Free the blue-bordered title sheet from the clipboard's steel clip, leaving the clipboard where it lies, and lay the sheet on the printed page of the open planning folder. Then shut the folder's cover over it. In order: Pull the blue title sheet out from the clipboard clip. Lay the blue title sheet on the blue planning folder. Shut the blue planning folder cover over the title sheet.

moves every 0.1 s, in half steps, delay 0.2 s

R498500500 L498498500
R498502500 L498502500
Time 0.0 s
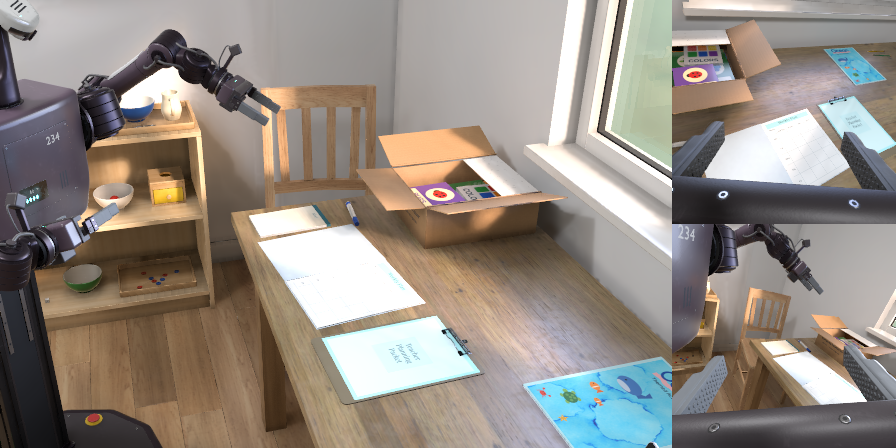C528 R388663573531507595589463473110e283661501 L461662699585550482486489402110e345665739

R496512500e500512500 L498512502e500514500
R496524502e500528500 L498524502e500528500
R498536502e500536500 L498536500e498536500
R498544500e500536500 L498544500e494540497
R498542500e500534500 L498542500e494538497
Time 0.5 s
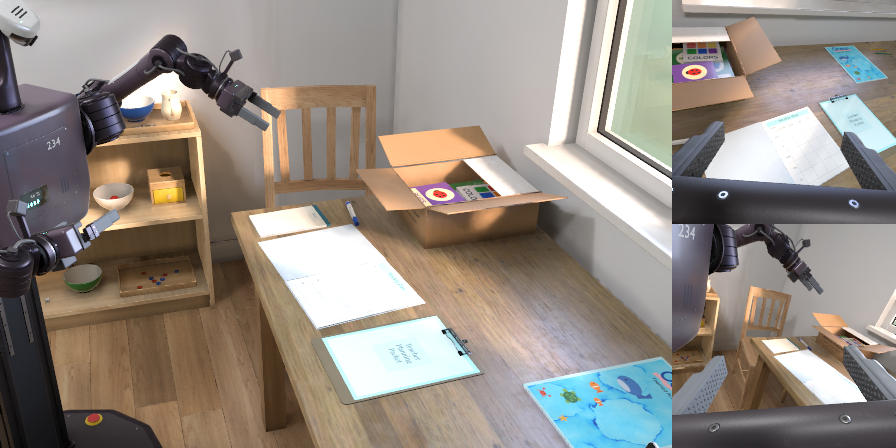C528 R387668573531507595589463473110e283664501 L461666699585550482486489402110e345668739

R498532500e500532500 L496530500e498532500
R496532500e500532500 L496530502e500532502
R496536502e500536500 L498536502e500536502
R498538502e500540500 L498540500e500540500
R498536500e500540500 L498536500e502538500
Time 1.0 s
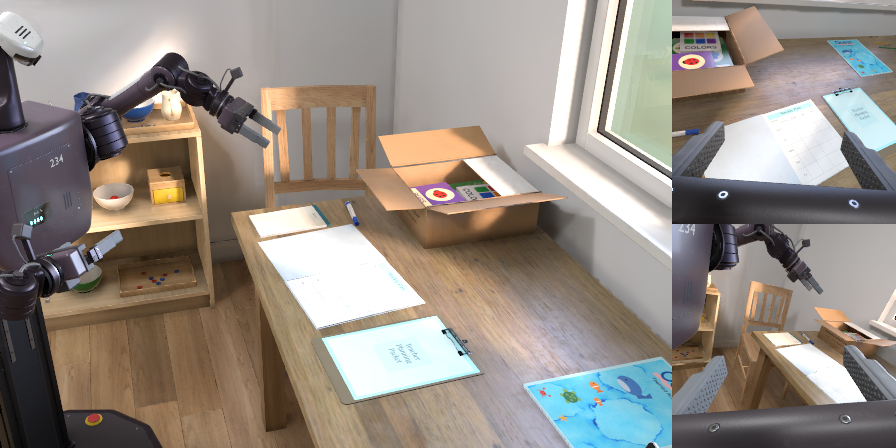C528 R387679573531507595589463473110e283674501 L461677699585550482486489402110e344678738

R498534500e500538500 L498534500e502536502
R498538500e500540500 L498538500e502540500
R498538500e500540500 L498536500e502538500
R498536500e500538500 L498534502e500536500
R496534502e500536500 L498534502e500536500
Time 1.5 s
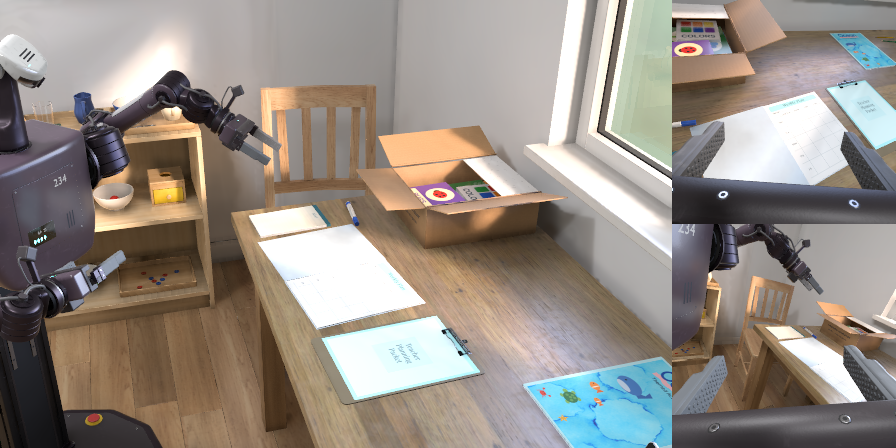C528 R388689573531507595589463473110e283684501 L461688699585550482486489402110e344689738

R496532502e500534500 L498534500e500534500
R498532500e500532500 L498532500e500532500
R498532500e500532500 L498530500e500532502
R498530500e500536500 L498530500e504534502
R498524502e500538500 L498524500e508534505
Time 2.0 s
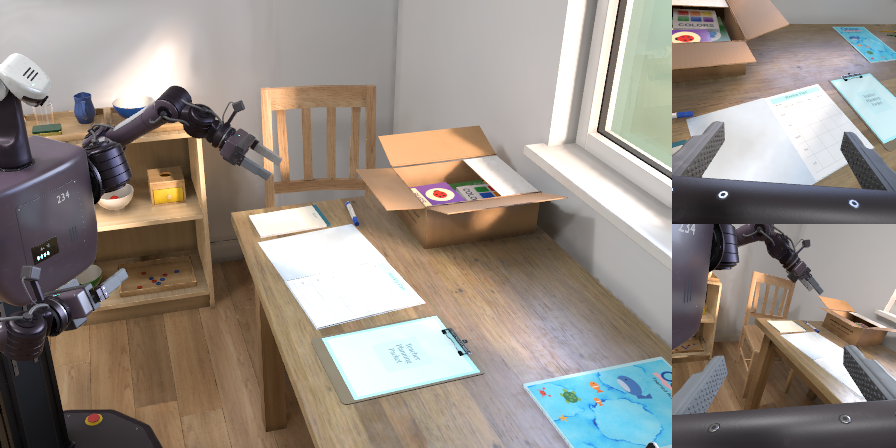C528 R388699573531507595589463473110e283694501 L461698699585550482486489402110e344698738

R498514500e500526500 L498512502e504522504
R498504500 Le502510502
hold
L498500500
hold
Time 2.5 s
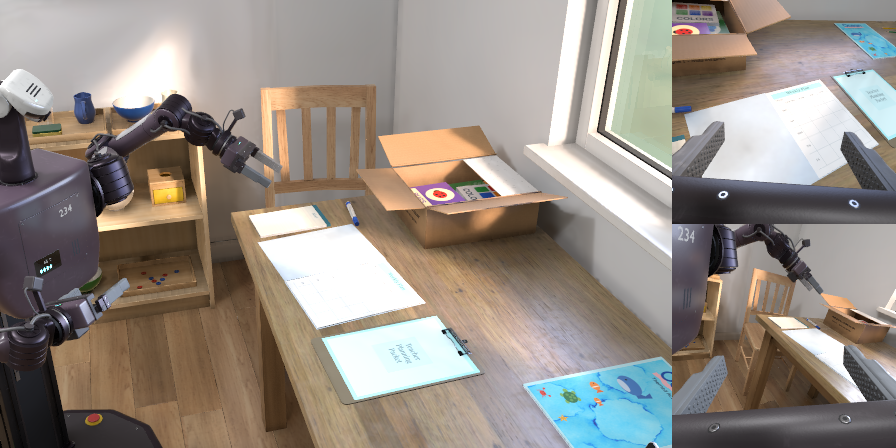C528 R388703573531507595589463473110e283702501 L461702699585550482486489402110e345705739

hold
R522504498507508511496 L515508475502500502500
R547510497516516520492 L529516451502500504496
R559512494520518524500 L538518440502500504500
R559512494520518524490 L536516441502500504494
R557512496518520524500 L534516445504498504500
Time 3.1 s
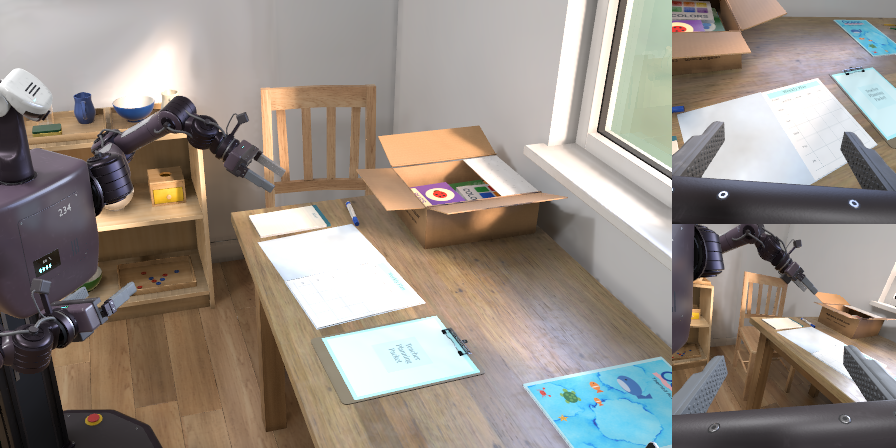C528 R393704573536504593590472466107e286707501 L464704694584551482486489402110e351701741

R555512498517520526496 L532516445504498504500
R555512496517518526500 L534516443502500504500e591478499
R555514494518518524496 L534516443502500504497
R557514494518520524500 L534516443502500504500
R555512494520520524496 L534516443504500504500
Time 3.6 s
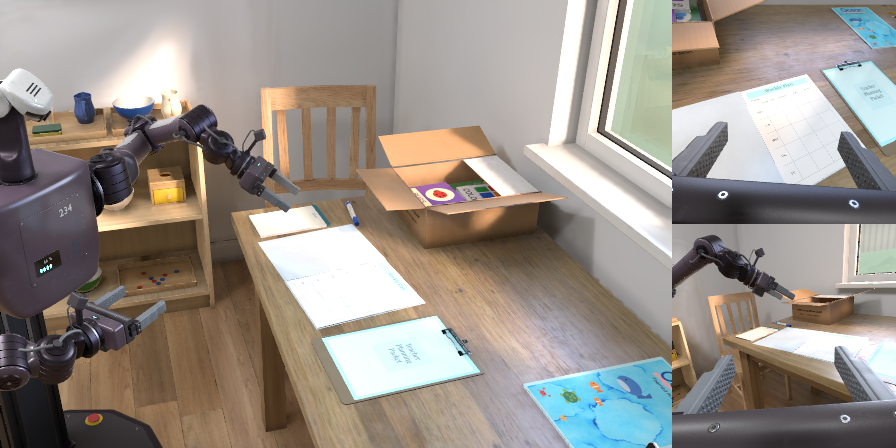C528 R409708572552498586586501449093e296721503 L475709678582556484487491401104e373693743

R553512493520520524500 L534516443504500504500
R555512494518518524496 L534516443502498504496
R555514494518518524500 L534516443502498504500
R555514494518520524496 L534516443502500504500
R553514491518520524500 L532516443502500504500
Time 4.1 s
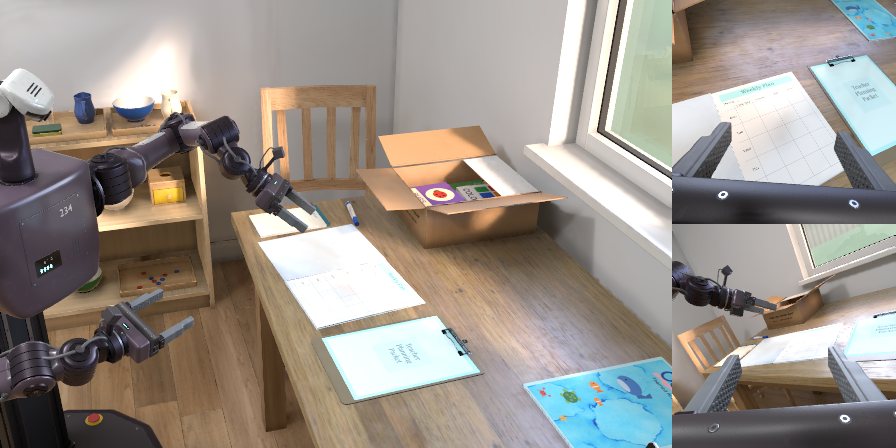C528 R425712570566497575572530437081e305731506 L485714662579560486488493401097e398688736

R553514493518518524496 L532514443504500504496
R553514493520518524500 L534514443504500504500
R553514493520518524496 L534516443e560494448
R553516493518520524500 L534516443502500504500
R553514493518520524496 L534512443502500504496
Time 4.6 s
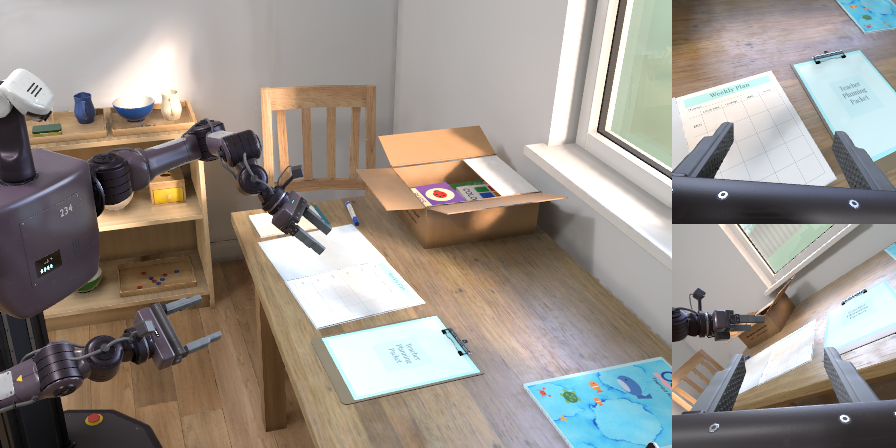C528 R441716568579502562550557434073e316737510 L495719646576564488488494401093e418688723

R553514493518518524500 L532516443504500504500
R553514491518518524496 L534516443504498504500
R553516491517518526500 L534516443502498504500
R551518493518518524496 L532516443502500504497
R551516493520520524500 L532514443
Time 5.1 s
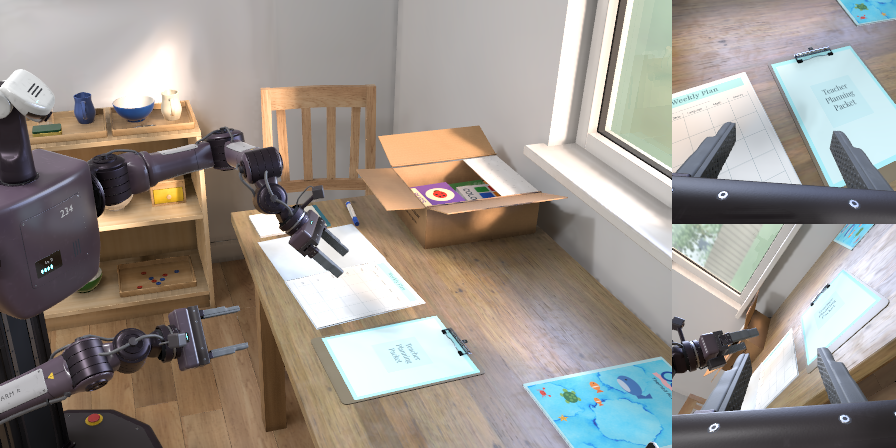C528 R457721566587512548523577440061e328741515 L505724630573568490489497401089e431687706

R551516493520520524496 L534514443502500502500
R551514493518518524500 L534514443502500504500
R551516493518518524496 L534516443502500504496
R551516495517520526500 L534516445504500504500
R549516495518518524500 L534516447
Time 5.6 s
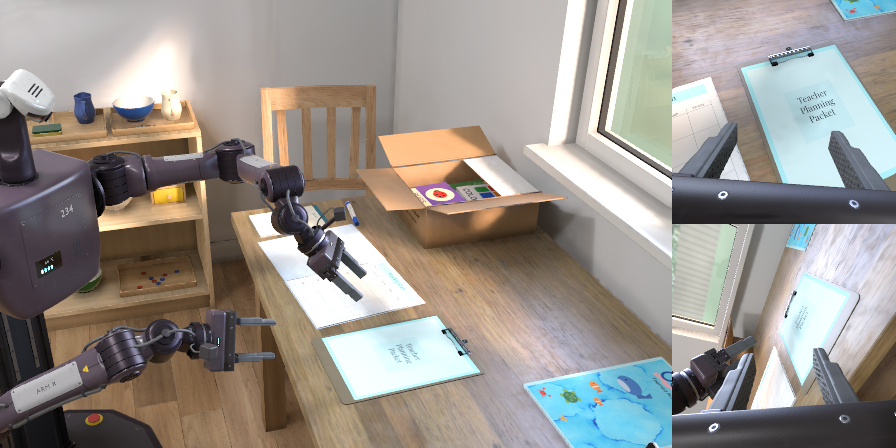C528 R472726564590525536494588454053e343740521 L515729614570571491490498401086e438687688

R539514496514514520500 L533518453502500502500
R530512497512512515496 L532524459
R528508497510512515500 L534528467500500502500
R530510497510512515496 L534532479500500502497
R540516500512512515500 L533534487
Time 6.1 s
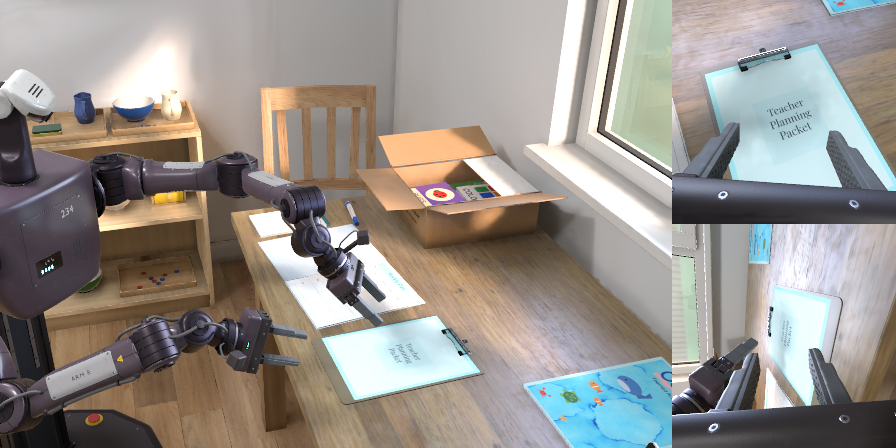C528 R485731562588538527470591471045e356736528 L525735600567574493490500400082e441688670

R550526501514514518500 L533538491500500500497
R550530505510512515500 L535540494
R545532509507508509500 L533538495
R547540513504504504500 L516522500500500498500
R547544517 L502504500
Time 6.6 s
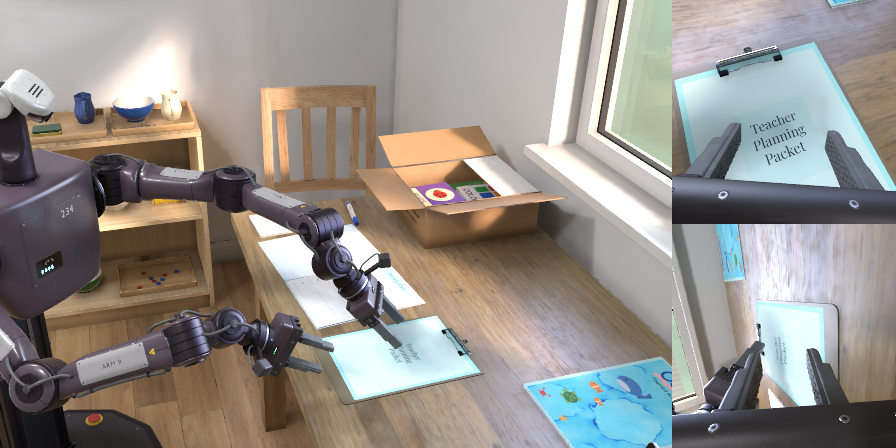C528 R498737563584549522453587485041e367730535 L536746596566575494490500400079e440691658

R527528513
hold
R496496498
hold
R498498500
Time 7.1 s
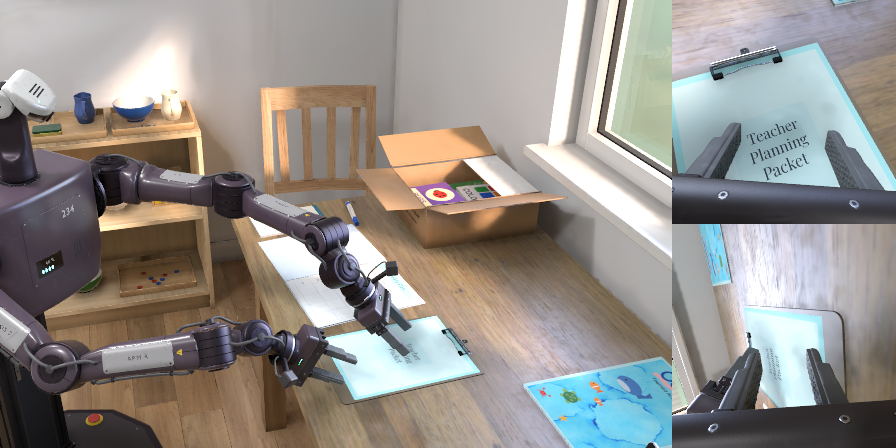C528 R507745566584550522451586488041e374726541 L538749596567574494490500400079e440692655

hold
L494498501
L492496501
hold
hold
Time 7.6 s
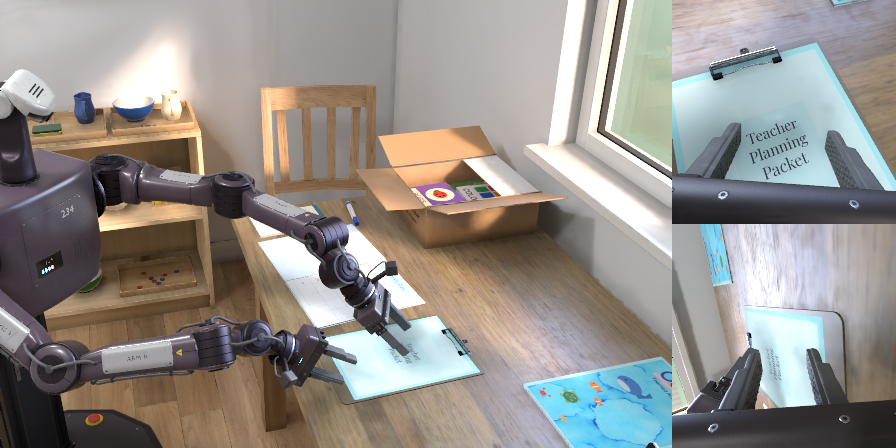C528 R507745566584550522451587488041e374725542 L538749596567574494490500400079e440692656

hold
R494518499 L494522499
R492534499 L492542499
R494536499 L492540501
R496526500 L494526501
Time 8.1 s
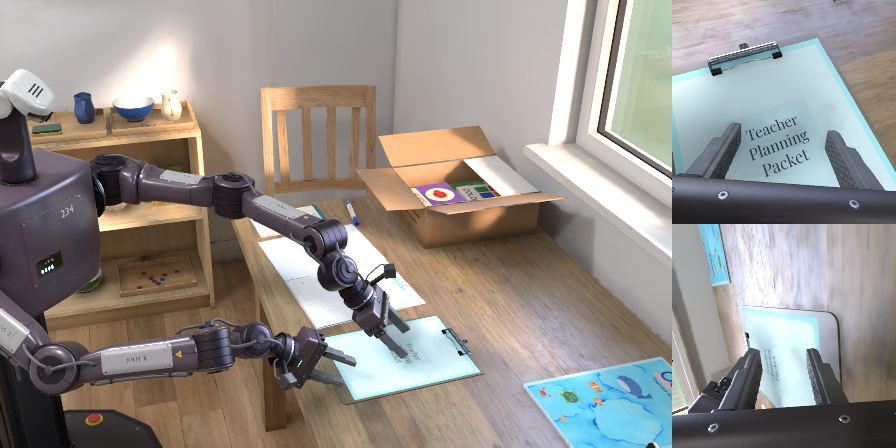C528 R507747566584550522452587487041e373726542 L538750596567574494490500400079e440693656

R496512500 L496520502
R496508500 L496522500
L492524499
L486524499
L480524496
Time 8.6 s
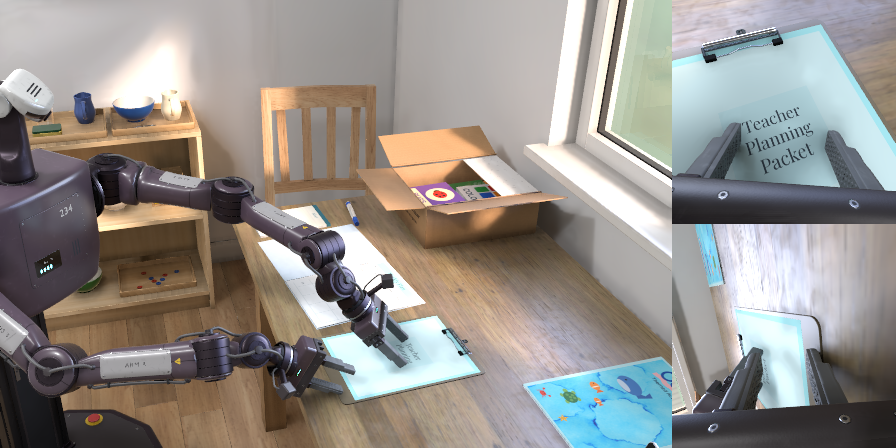C528 R507752565584549522453587488041e372728542 L537756596568573494491500400079e440696656

R498508500 L477524494
L475524493
R496506500 L478524496
R484496494 L475524493
R471486493500500500500 L469522491
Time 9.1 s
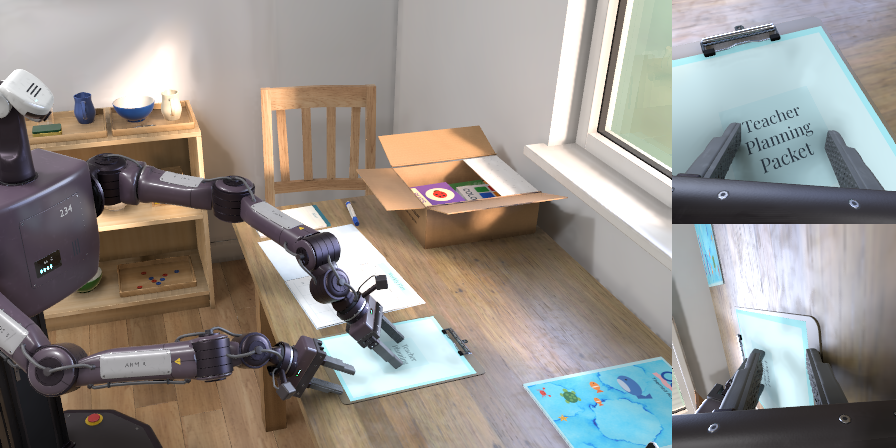C528 R507752565584549522452587488041e373728542 L535756595569572494491500400079e440697658

R446482498505498486500e446552476 L467518493
R423486504509496475500e412578473 L465514490
R411490509509494469500 L459512490
R412492513509494467500 L457512487
R433512523509494469500 L455512487
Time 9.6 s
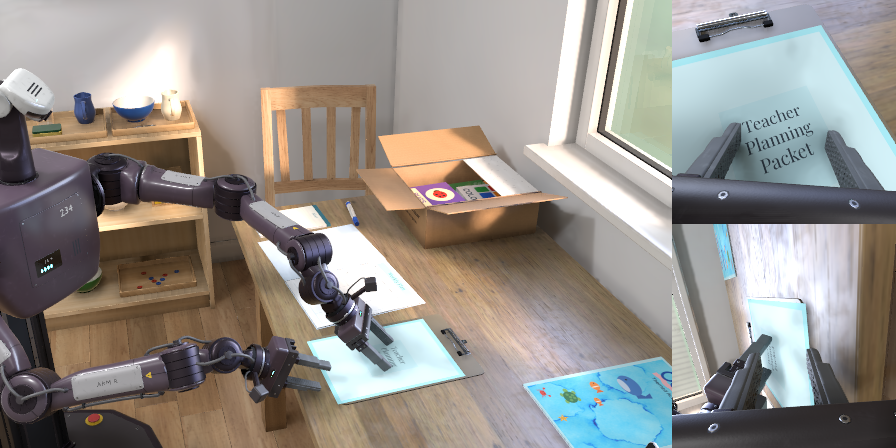C528 R495749565588541524460591490041e360739537 L529756592568573494491500400079e440697661

R454534533511494469500 L453510487
R468546539511494469500 L455510487
R472546535509494471500 L455510485
R482528520504496482500 L453512485
R493510507 L453512485
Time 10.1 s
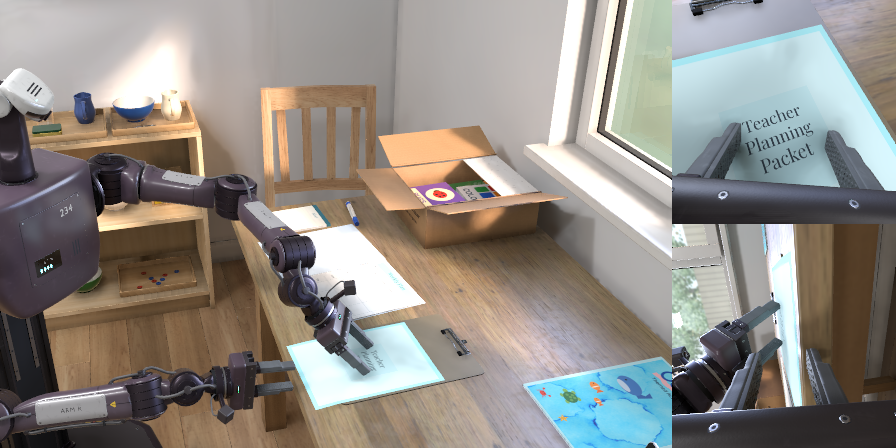C528 R479755572594512532489599497041e339753537 L518756589568573494491500400079e440698663

L453512485
L455510485
L471510491
hold
hold
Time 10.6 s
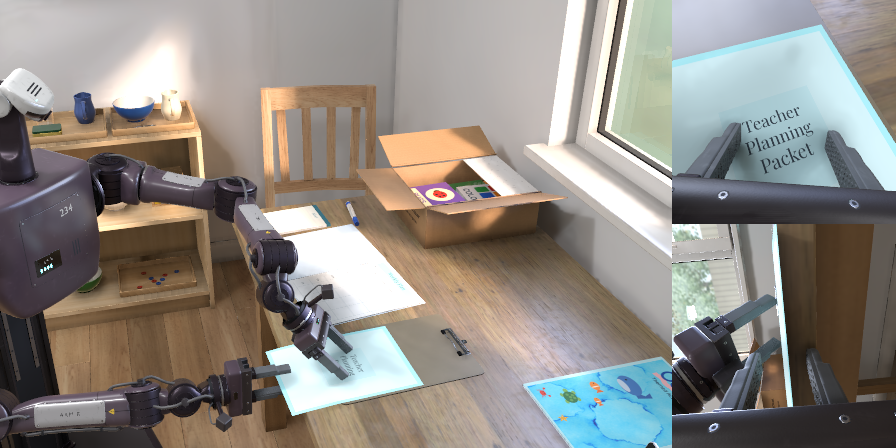C528 R477759575594504533497600498041e336755540 L507756585568573494490500400079e440699662

hold
R498498500500500498460
hold
hold
hold
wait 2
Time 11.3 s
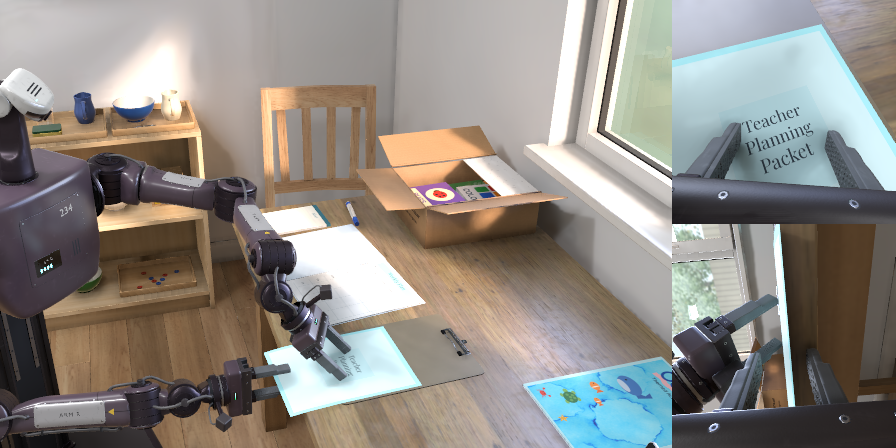C528 R477759575594503533497600498041e336755540 L506756584568573494491500400079e440699662

hold
hold
R500494500500500504500 L494496501
R500484500497500512500 L494470501e503480494
R501474510494506517500 L500444518
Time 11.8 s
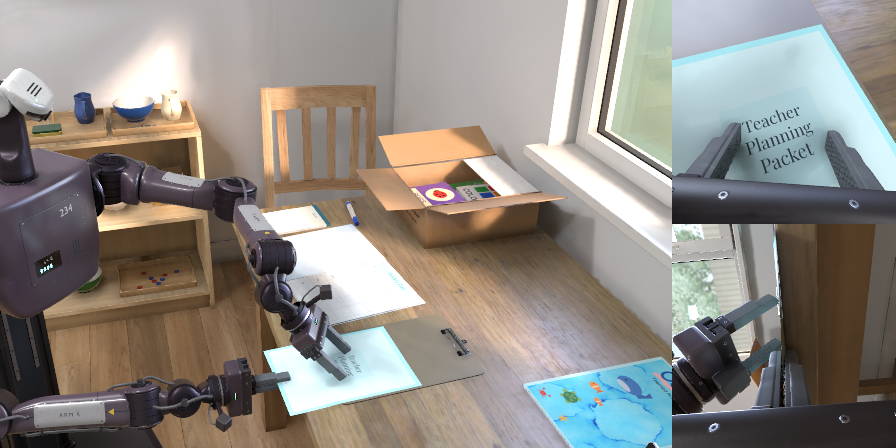C528 R477759575594503533497600498001e336755540 L506756584568573494491500400079e440699662

R501468530494512519500 L501434552
R503470547494518521500 L504440581
R507474553494522523500 L507450591
R507484553493524525500 L508464593500496498494
R505492551495524526500 L506478597500494496500
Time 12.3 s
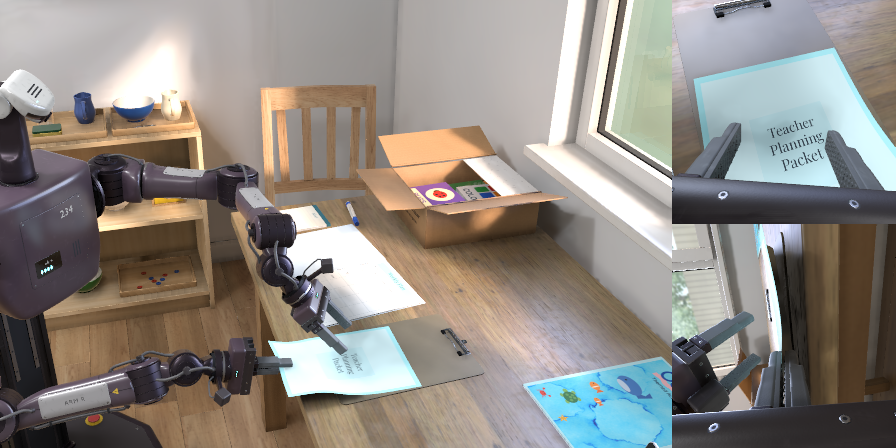C528 R478753579595517527484599496001e340755541 L506745592567574494490500400079e441693671

R503498551497522526500 L506490599500494496487
R502502555497520526500 L507496603500492496500
R504504563498514524500 L507500603501492494493
R505504571498506520500 L507500603501492494500
R506500577499500512500 L507500603501492494494
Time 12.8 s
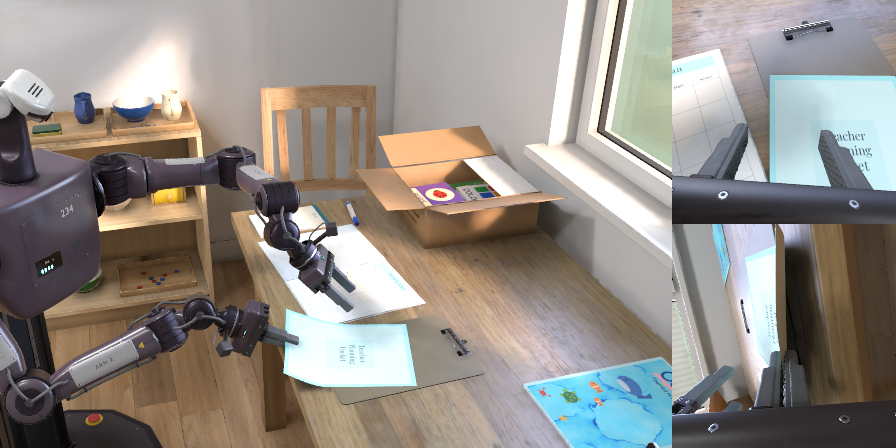C528 R480751595590543504457590498001e353752553 L509739622569572497495500400066e436693694

R506498579502496504500 L508498601501492494500
R504498561e528476521 L504498577500494496500
R501498528500498500500e525472489 L500498536
Re523472468
Re522472464
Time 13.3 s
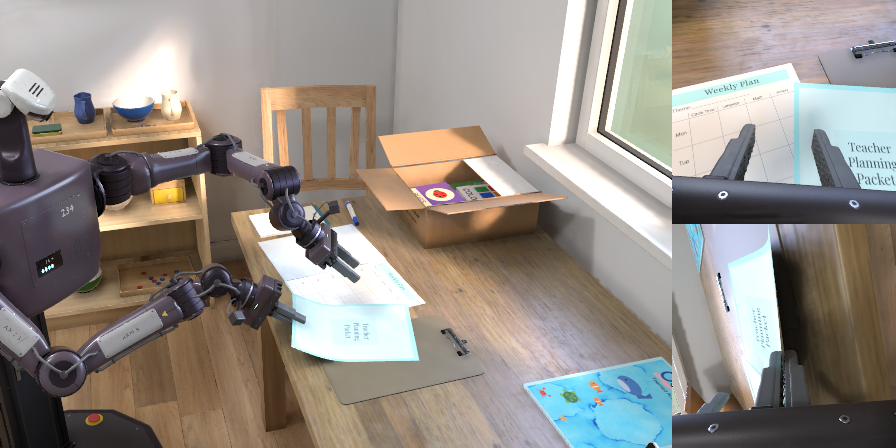C528 R482752614586551503449586498001e363745563 L512739648573569502502500400053e426693713

Re521470468
Re523468472
R499498510500496500500e522466478 L497498510500498498493
R502498538500486500500e522472502 L501498548500496496500
R505498571500474500500e519484528 L505500587500494496486
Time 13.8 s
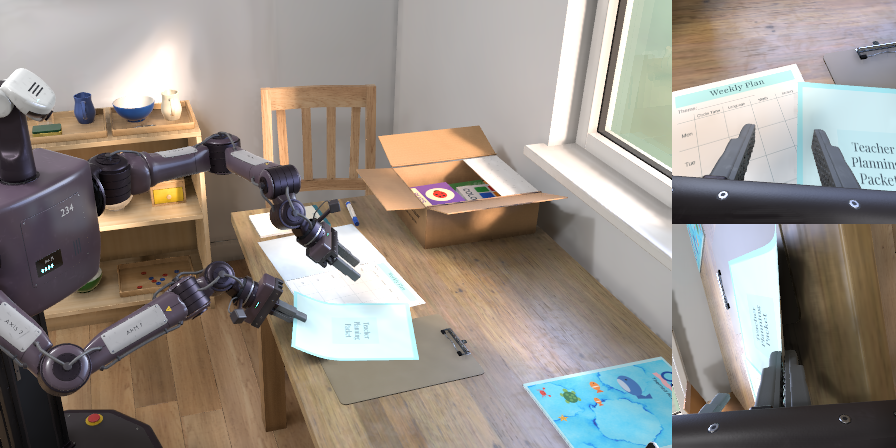C528 R483751616586551503449586498001e369737553 L512739650573568502502500400053e425693714

R505500587500470500500 L507500605501492494500
R505500583500470500500 L507500605501492494494
R505502571500474500500 L505498603501492494500
R502502555500478500500 L505496591501492494500
R501500530e517476512 L502498555
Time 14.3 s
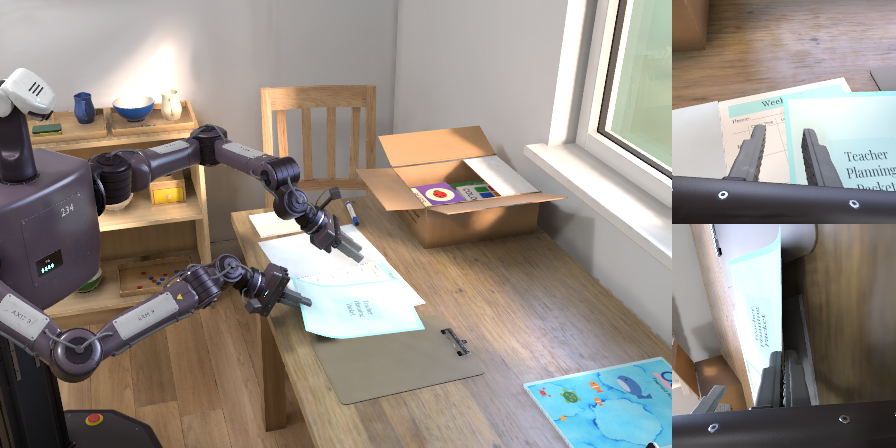C528 R484752632584551519450586488001e374732559 L514740669575566507508501400034e414691726

R497498508502496500500e521466492
R498498498e522460486
R498498500500498500500e521460490 L498498504500500500493
R498500518498492500500e519464506 L499498544500496498500
R499500532500488500500e514476522 L503498585501494494486
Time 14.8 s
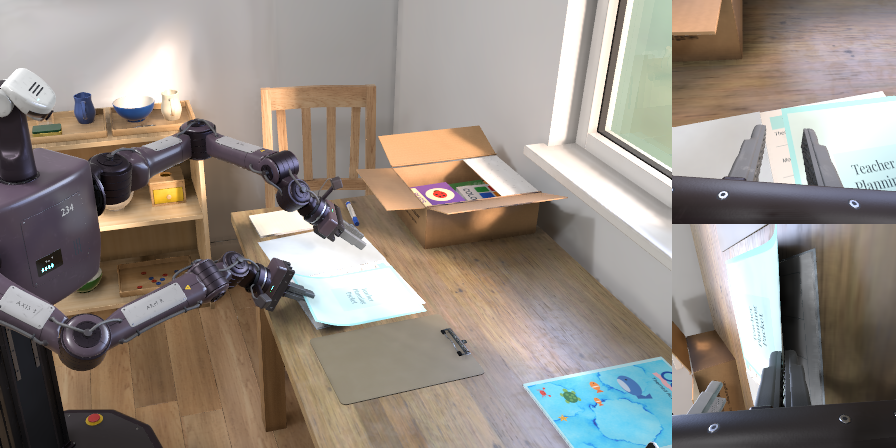C528 R486753642581551530452586483001e379725560 L516740685577563510512501401033e407690731

R499498526500492500500 L507498605501492494500
L507498603501492494482
L506504593501494494500
L505508587500496496500e475500511
L503518583500496498500
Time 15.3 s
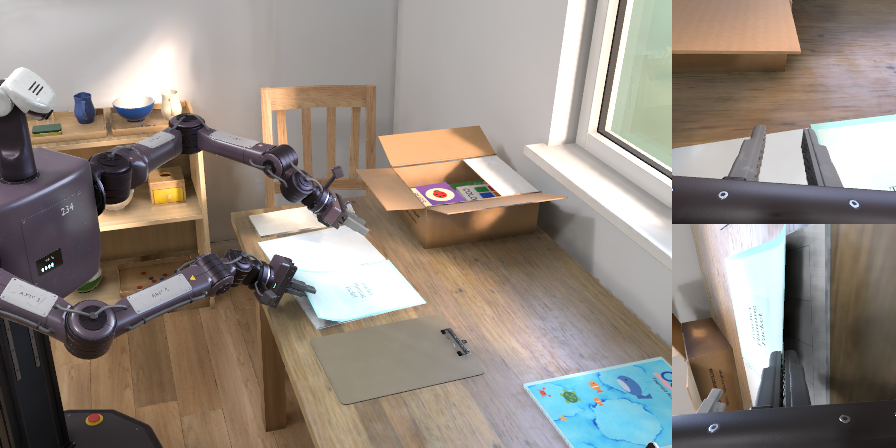C528 R486753647579551535453586479001e382720562 L518740706578560514518500402033e398688736

R496498500 L504526577
L503532573
L501530564
L500516538
hold
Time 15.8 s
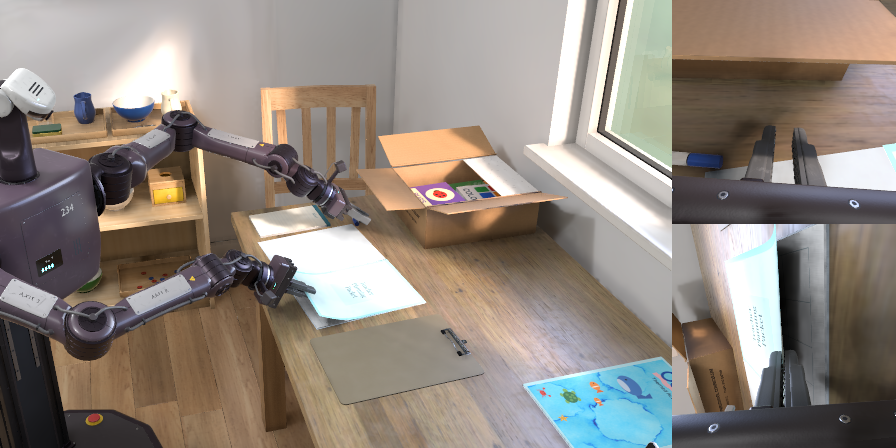C528 R486753646579551535453586479001e381720561 L520746728579559517520500402015e393687738

hold
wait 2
R498498500
L498498498
hold
L498498498
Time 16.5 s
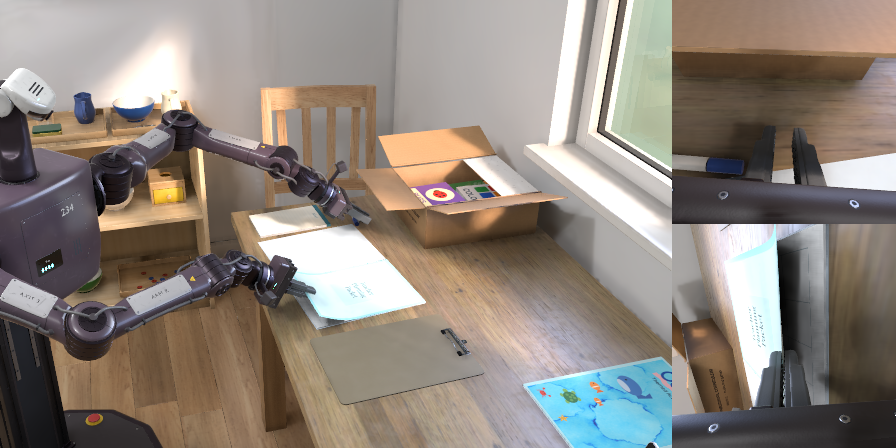C528 R486753646579551535453586479001e381720561 L520749733579559517520500402015e393687738

hold
hold
hold
R498498500500500500518
hold
hold
R496498498
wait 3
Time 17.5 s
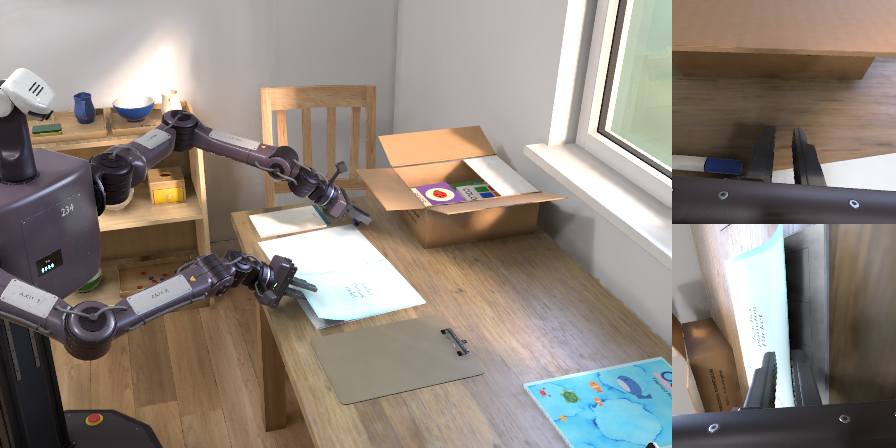C528 R486753646579551535453586479019e381720561 L521749733579559517520500402015e393687738

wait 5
R486498495
R465498484
R452498475
R449494469
R456486455500500500508
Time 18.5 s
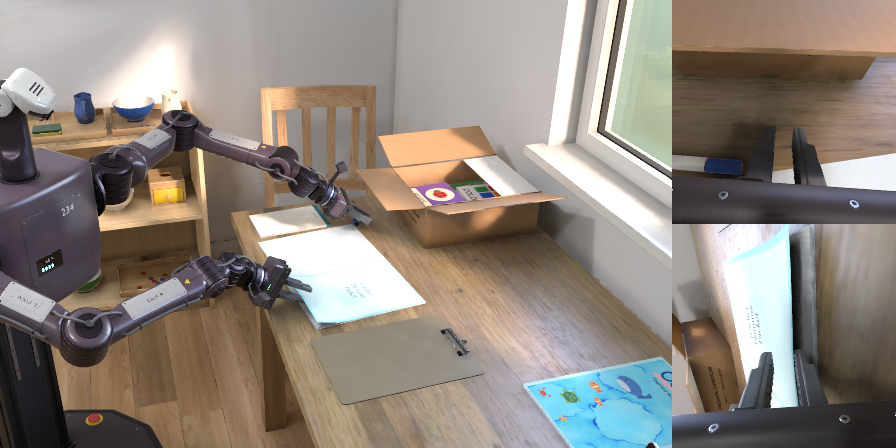C528 R481753644579551534453586479019e380722558 L521749733579559516520500402015e393687738

R469474434
R477470415500502500516
R478470405500504500500 L498496498
R478472401500506500511
R478476401500510500500
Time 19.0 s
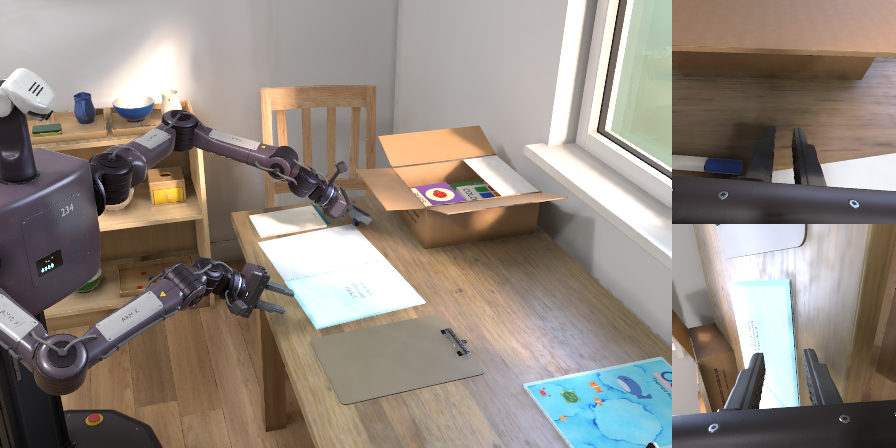C528 R472748627579551534453586480035e374725541 L521749733579559517520500402015e393687738

R478478399500512500511e462494442
R476480399500512500500e460492444
R476480399500512500511e457492447
R478480399500512500500
R478480399500512500511
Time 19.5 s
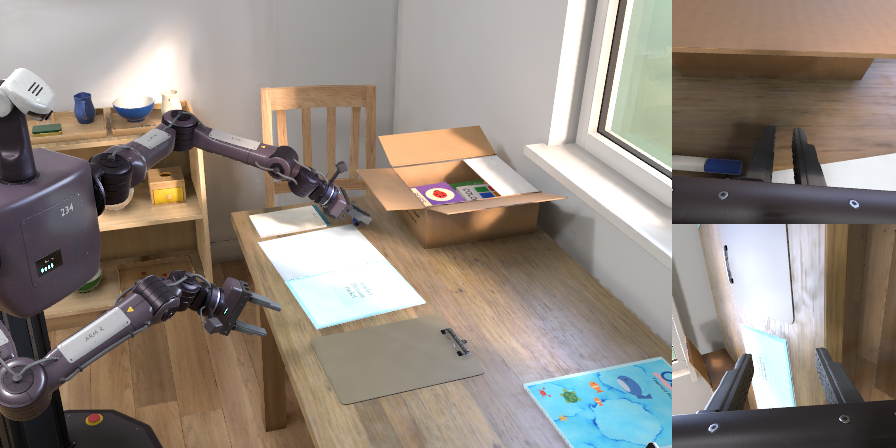C528 R466742603582551527452586484057e362725523 L521749733579559517520500402015e394687738

R476482399500514502500
R476480401500514500510
R478480401500512500500
R482484424500508500500
R490492463500504500500
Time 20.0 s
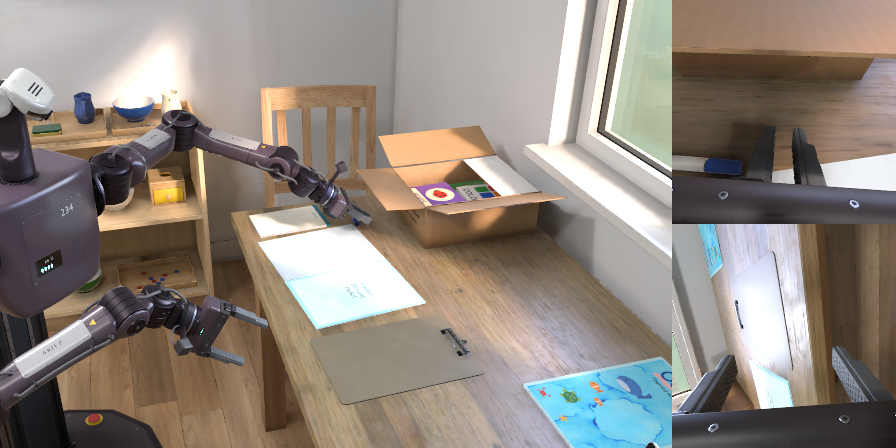C528 R459737573584551516450586491089e348722511 L521749733579559517520500402015e394687738

hold
hold
hold
hold
hold
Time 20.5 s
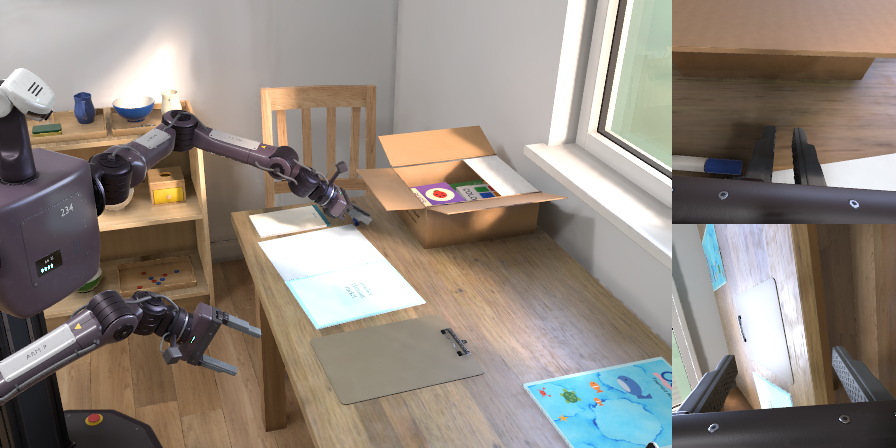C528 R457736565585552513449586492089e342721507 L521749733579559517520500402015e394687738

R496496498
hold
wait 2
L498524500
L498546500
L498542500
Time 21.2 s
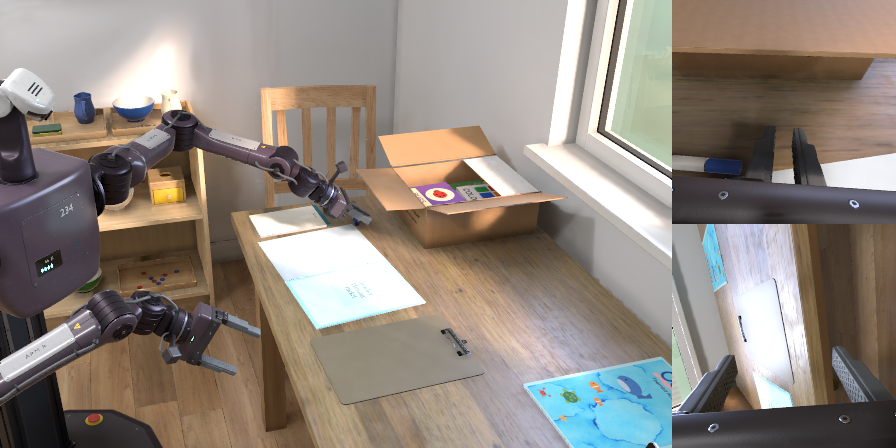C528 R457735565585551513449586492089e342721507 L521749733579559517520500402015e394687738

L494524497
R496498500 L481508494
L465504490
L455504489
L453504489
